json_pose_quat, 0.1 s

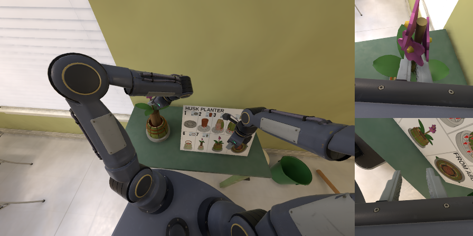R 379 -135 183, 0 2 -100, 93 -36 -1, 40. L 402 308 298, 0 77 -64, 100 0 0, 7. Base. Camera 42 27 737, 57 21 -80, 35 -94 0
{"right": {"position": [0.379, -0.135, 0.183], "rotation": [0.009, -0.823, -0.567, -0.007], "gripper": 0.040}, "left": {"position": [0.402, 0.308, 0.298], "rotation": [0.299, -0.641, -0.641, -0.298], "gripper": 0.007}, "base": [0.000, 0.000, 0.000]}

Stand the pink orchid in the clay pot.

{"left": {"position": [0.402, 0.308, 0.263], "rotation": [0.300, -0.641, -0.641, -0.297], "gripper": 0.004}}
